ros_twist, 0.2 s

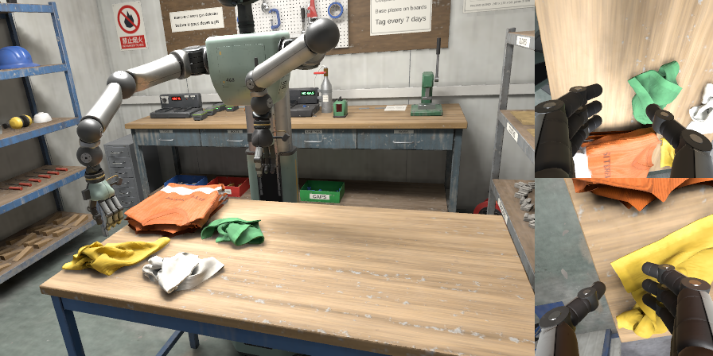R 654 -330 896, 0 1 -100, 13 99 1, 46, tips 0 -33 145, 23 31 147, 0 31 147, -23 31 147. L 358 135 993, 18 0 -98, 98 3 18, 56, tips 0 38 145, 23 -35 147, 0 -36 147, -23 -36 147. Base. Camera 1649 640 1449, -88 -34 -33, -33 94 -8

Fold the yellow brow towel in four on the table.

right_twist: {linear: {x: 0.021, y: 0.017, z: -0.102}, angular: {x: 0.01, y: 0.00, z: -0.43}}
right_gripper: {position: 0.046}
right_thumb: {thumb_x: 0.000, thumb_y: 0.000, thumb_z: 0.000}
right_index: {index_x: 0.000, index_y: 0.000, index_z: 0.000}
right_middle: {middle_x: 0.000, middle_y: 0.000, middle_z: 0.000}
right_ring: {ring_x: 0.000, ring_y: 0.000, ring_z: 0.000}
left_twist: {linear: {x: 0.000, y: 0.002, z: 0.000}, angular: {x: 0.00, y: 0.00, z: 0.00}}
left_gripper: {position: 0.056}
left_thumb: {thumb_x: 0.000, thumb_y: 0.000, thumb_z: 0.000}
left_index: {index_x: 0.000, index_y: 0.000, index_z: 0.000}
left_middle: {middle_x: 0.000, middle_y: 0.000, middle_z: 0.000}
left_ring: {ring_x: 0.000, ring_y: 0.000, ring_z: 0.000}
cmd_vel: {linear: {x: 0.000, y: 0.000}, angular: {z: 0.00}}
